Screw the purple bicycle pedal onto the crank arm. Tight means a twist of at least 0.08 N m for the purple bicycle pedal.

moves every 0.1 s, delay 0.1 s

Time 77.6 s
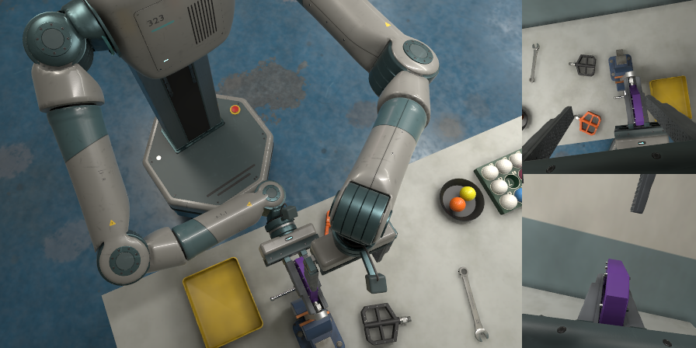C572 R532735251540500408409510461018e429719280 L541708269509598480408500461127e566669357

R500500502528500434500e488541520
R500500502529500434500
R501500502529500434500
R501500502529500434500e494540527
R501499502529500434500
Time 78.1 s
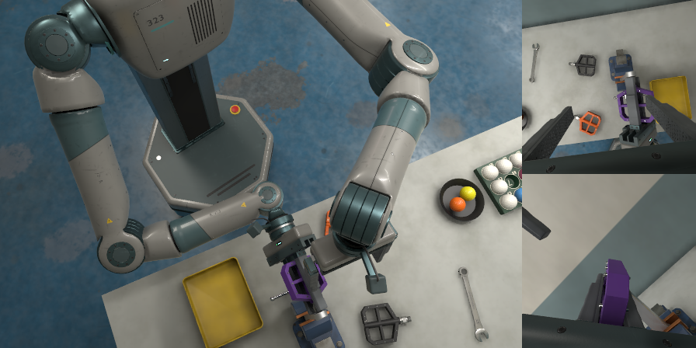C572 R531735251540500408463592484018e423736289 L541708269509598480408500461127e566669357

R501499502529500434500e498536529
R501499502529500434500
R502499502529500434500e501534533
R502498502529500434500
R502498502529500434500e505530536
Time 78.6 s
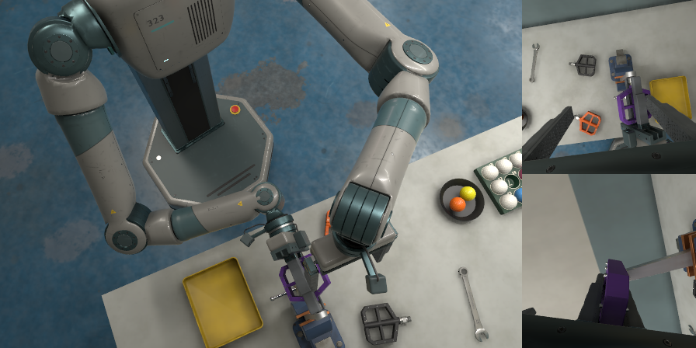C572 R531735251540500408555580524018e422751302 L541708269509598480408500461127e566669357

R501498502529500433500
R501497502529500433500e509527539
R501497502529500434500
R501497502529500434500e513523541
R501497502529500434500
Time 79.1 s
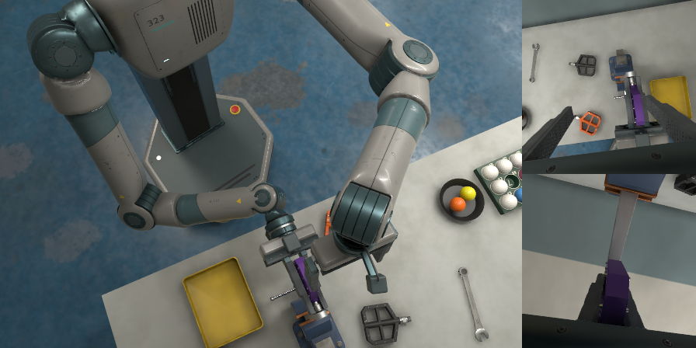C572 R532736251540500408591486539018e425763319 L541708269509598480408500461127e566669357

R500497502529500434500e517518544
R500497501529500434500
R500497501529500434500e520513546
R500497501529500434500
R499498501529500434500e525508548
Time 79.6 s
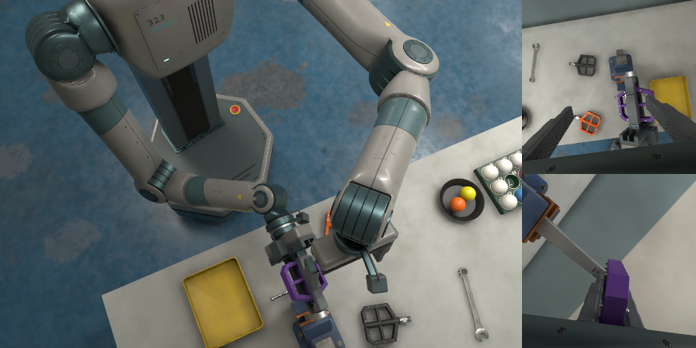C572 R532735251540500408533406514018e433770339 L541708269509598480408500461127e566669357

R499498501527500438500
R499499501519500456500e519502531
R499499501510500477500
hold
hold
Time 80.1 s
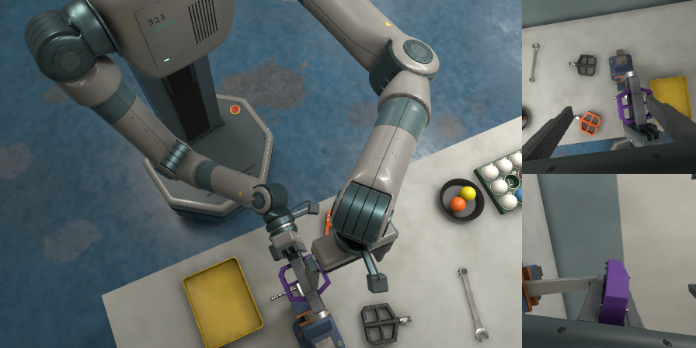C572 R532735251540500408475404489018e439772352 L542708269509598480408500461127e566669357

hold
hold
R499499501493500515510
R499499501486500532508e487498473
R499498501478500549500
R499499500474500559500e478492451
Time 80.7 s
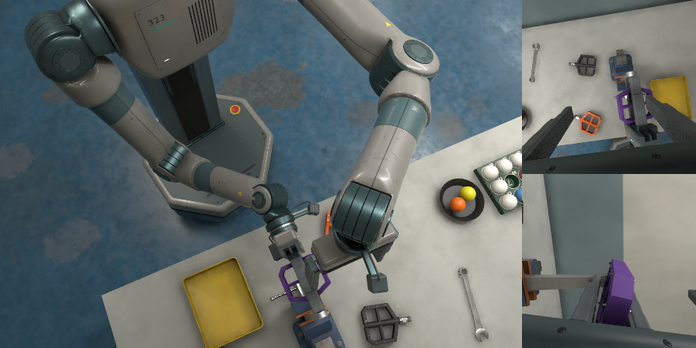C572 R532735251539500408497400499026e436772346 L542708269509598480408500461127e566669357

R499499500472500565500
R499499500471500567500e480484447
R499499501470500568500
R499499501470500568500e484479449
R499499501471500567500
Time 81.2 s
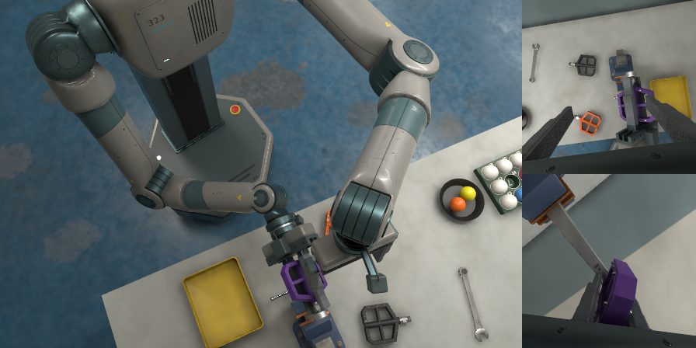C572 R532735251539499408578447534026e427766325 L541708269509598480408500461127e566669357

R499499500471500567500e490474453
R500499500471500567500
R500499500470500568500e495470457
R500499501470501568500
R499499501471501568500e499466460
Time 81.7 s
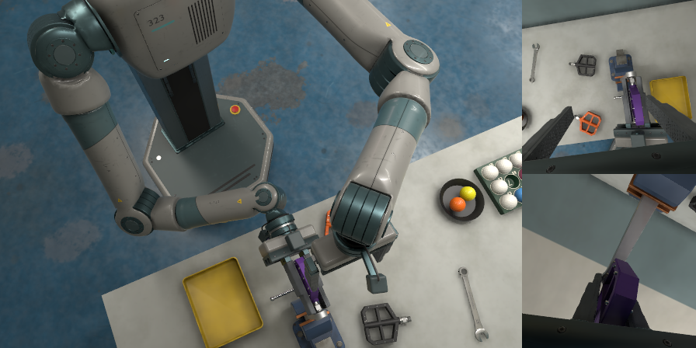C572 R532735251540499408579551534026e423754306 L541708269509598480408500461127e566669357

R499499501471501568500
R499498501471500568500
R500499501471500568500e504463467
R500499500471500567500
R500499500471500567500e509460470
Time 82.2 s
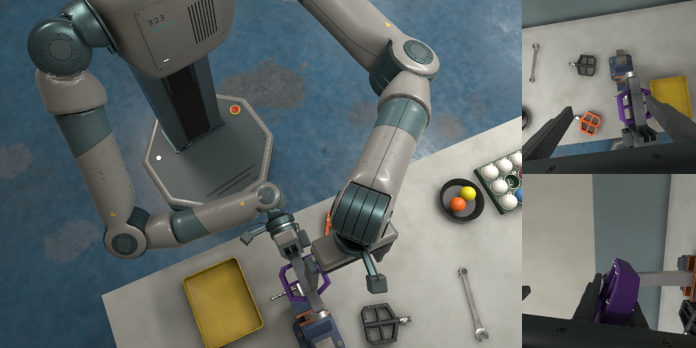C572 R532735251540500408494600497026e423739292 L541708269509598480408500461127e566669357

R499499500471501567500
R499498501471501568500e512458475
R500498501471500568500
R500498501471500568500
R500499501471500568500e517455482
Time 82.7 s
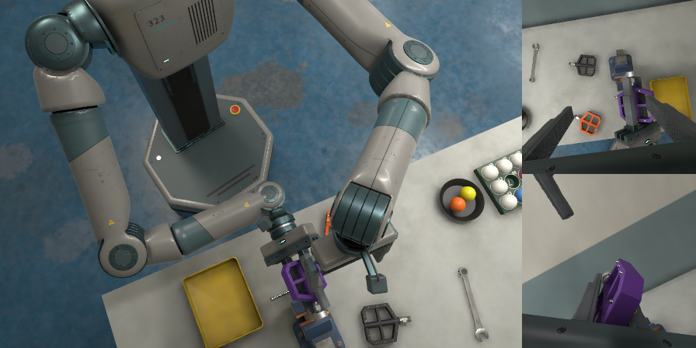C572 R532735251539500408416540464026e428722281 L541708269509598480408500461127e566669357

R499499501470500568500
R500498501471500567500
R500499501471501567500e525453491
R500498501473501564500
R499498501480501546500
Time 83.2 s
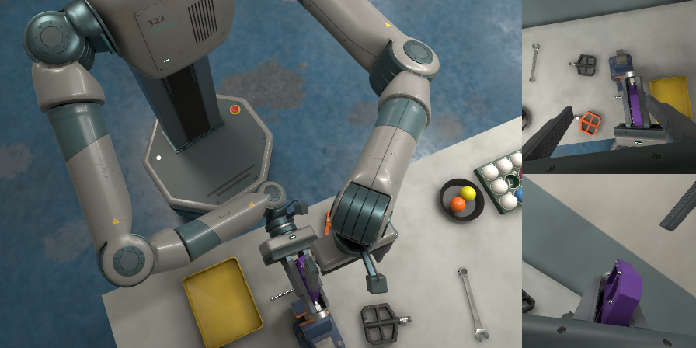C572 R532735251540499408428438469026e437702276 L541708269509598480408500461127e566669357

hold
hold
hold
hold
R500499501
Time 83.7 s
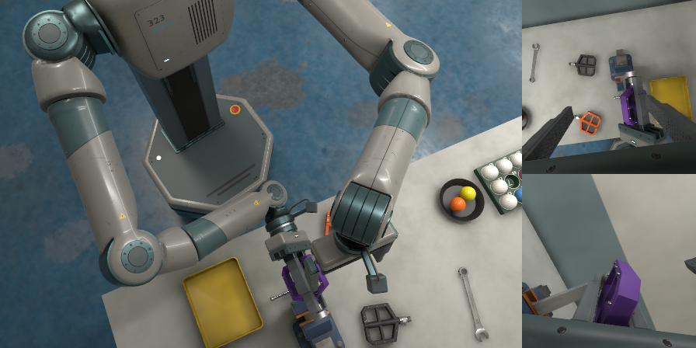C572 R532735251539499408451415479026e439698275 L541708269509598480408500461127e566669357

R500499501504500492474
R500499501510500477500
R499500501518500460500
R499500501524500445500
R500500501527500437500e480543509
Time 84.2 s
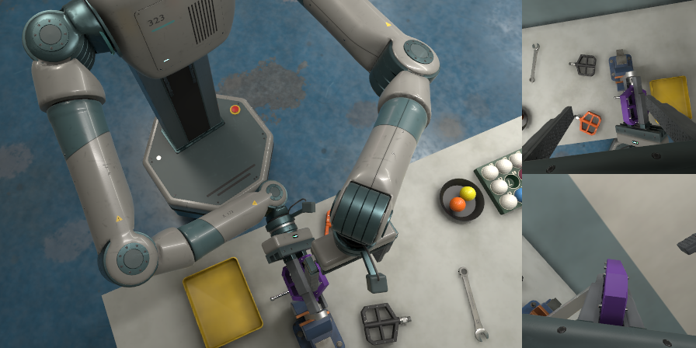C572 R532735251539500408423445467018e434706276 L541708269509598480408500461127e566669357

R500500501529500433500
R500500501529500432500
R500500501529500432500
R500500501529500432500e487545521
R500500501529500432500
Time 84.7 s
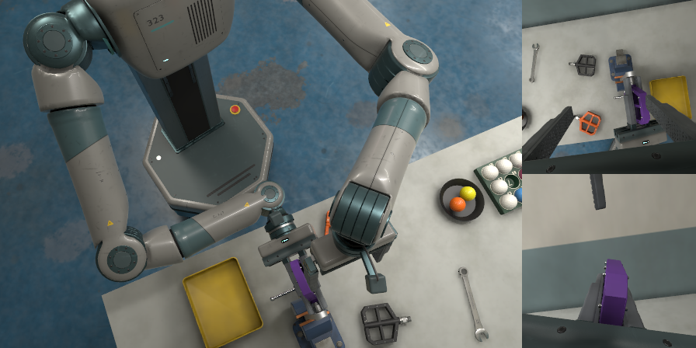C572 R532735251540500408419548465018e426725283 L541708269509598480408500461127e566669357

R501500502530500432500e492541525
R501500502530500432500
R501500502530500432500e496539529
R502499502530500432500
R502499502530500432500e500536533
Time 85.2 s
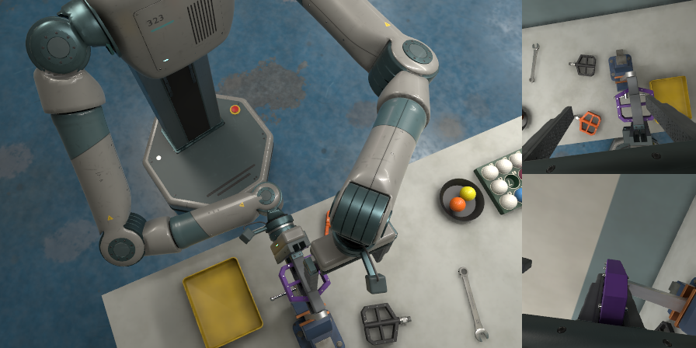C572 R531735250540500408502600501018e422742294 L541708269509598480408500461127e566669357

R502499502530500431500
R502498502530500431500e504533536
R502498502530500432500
R501498502530500432500e508529538
R501497502530500432500
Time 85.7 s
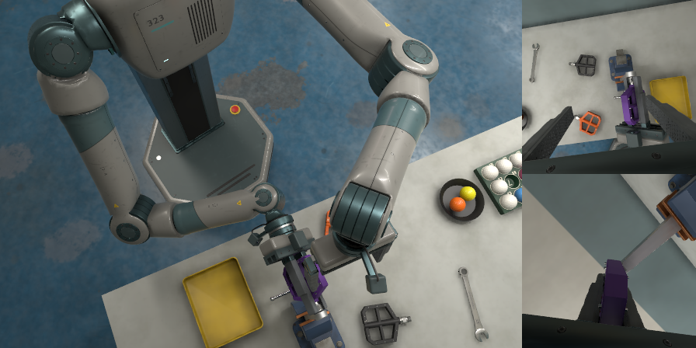C572 R532736250540500408582544536018e423757309 L541708269509598480408500461127e566669357

R501497502530500432500e512525542
R501497502530500432500
R501497502530500432500e516520545
R500497502530500432500
R500497501530500432500e520515547
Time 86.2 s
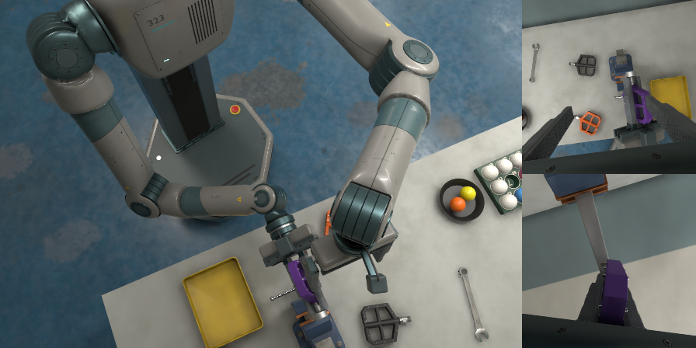C572 R532736251539500408574440532018e428767329 L541708269509598480408500461127e566669357

R500497501530500432500e522513548
R499497501530500432500
R499498501530500432500e527507550
R499498501524500444500
R499499501515500466500
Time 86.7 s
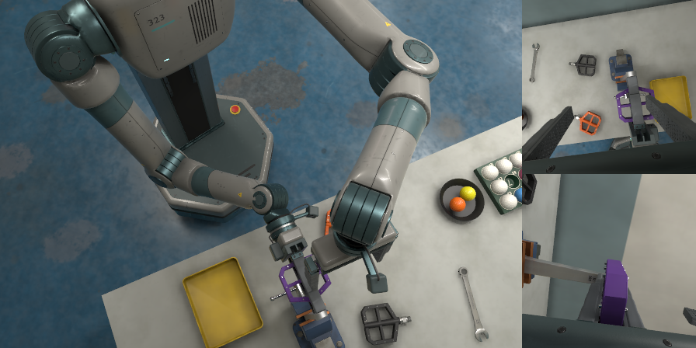C572 R532735251539500408487401495018e438772350 L542708269509598480408500461127e566669357

R499499501506500485500
hold
hold
hold
R499499501493500515510e493499485
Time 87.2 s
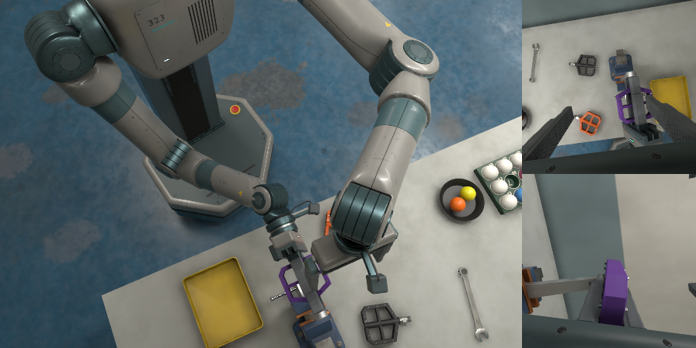C572 R532735251539500408474404489018e440772353 L541708269509598480408500461127e566669357

R499499501486500531508
R499499500479500548500e480496459
R499499500475500558500
R499499500472500563500e478489449
R499499501472500565500
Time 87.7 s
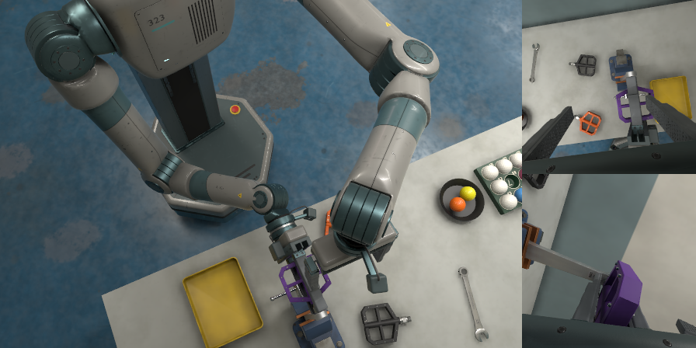C572 R532735251539500408539410517026e432770338 L541708269509598480408500461127e566669357

R499499501471500565500e482483449
R499499501472500565500
R499499501472500566500e487478451
R499499500472500566500
R499499500471500566500e492473455
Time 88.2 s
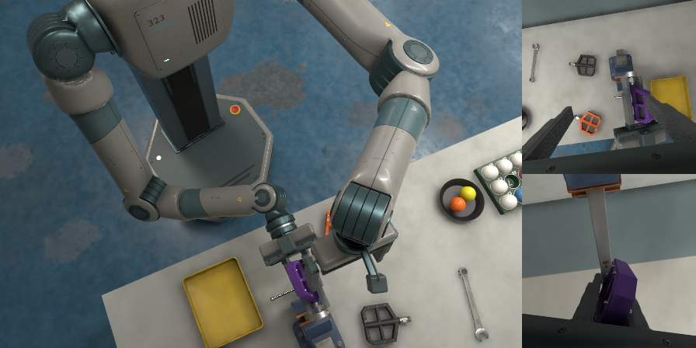C572 R532735251539500408592493539026e425762318 L541708269509598480408500461127e566669357

R500499501471500565500
R500499501472500565500e496469460
R500499501472500565500
R499498500472501566500e500466463
R499499501471501566500
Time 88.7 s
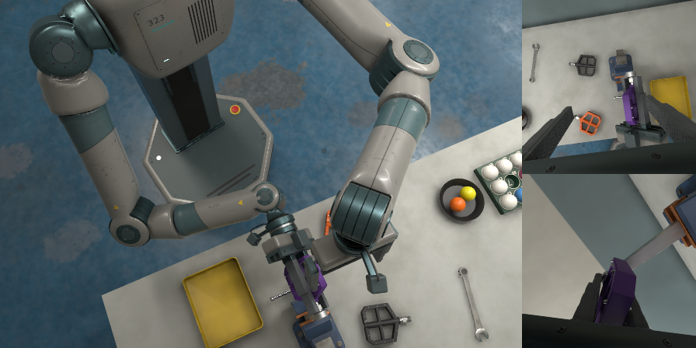C572 R532735251540500408550584521026e422750301 L541708269509598480408500461127e566669357

R499499501471501566500e504465467
R500499501472500566500
R500498500472500565500e507462470
R500498501472500565500
R499499501472500565500e510460475
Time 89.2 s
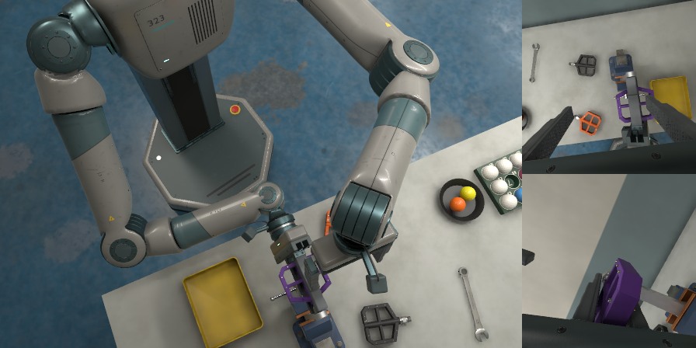C572 R532735251540499408449583477026e424735288 L541708269509598480408500461127e566669357

R500499501472500566500
R500499501472501566500
R500499501471501566500e516457481
R500499501471500566500
R500498500472500566500
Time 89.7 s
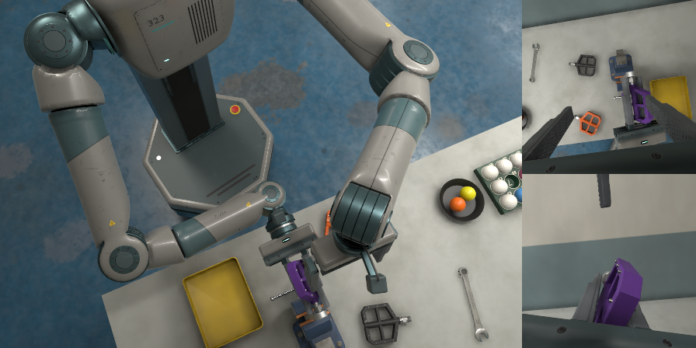C572 R532735251540499408408502460026e430717279 L541708269509598480408500461127e566669357

R499498501472501565500
R499498501474501562500e523457492
R499499501481501544500
hold
hold
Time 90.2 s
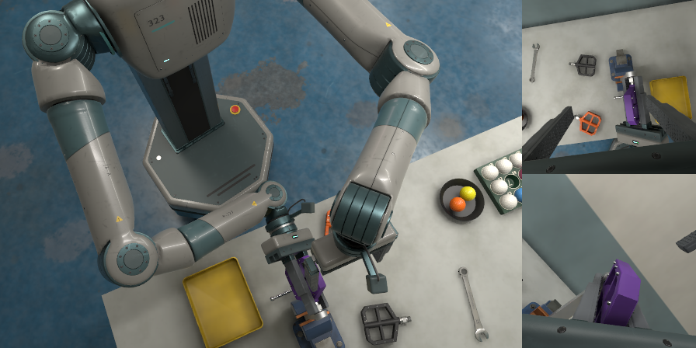C572 R532735251539499408437427474026e437702276 L541708269509598480408500461127e566669357

R500499501500500502500
hold
hold
hold
hold
R500499502507500484474
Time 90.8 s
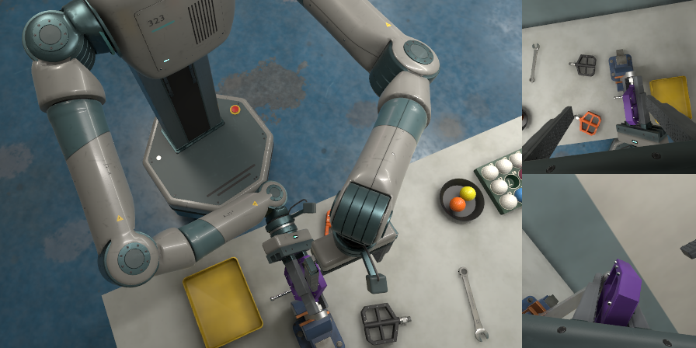C572 R532735251539500408438426474026e437702276 L541708269509598480408500461127e566669357

R500499502514500468500
R499500501521500452500
R500500501525500442500e483540510
R500500501527500437500
R500500502528500435500
